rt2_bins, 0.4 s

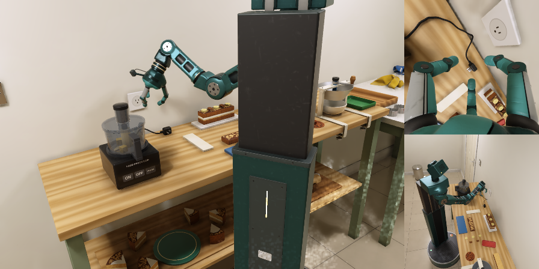R 88 615 194, 15 41 -90, 99 -7 13, 58, tips 0 -38 152, 32 19 153, -32 19 153. Base. Camera -975 -238 619, 79 45 -41, 47 -88 -5

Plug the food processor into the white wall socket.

0 179 128 80 116 115 146 154 128 128 128 128 128 128 128 128 128 128 128 128
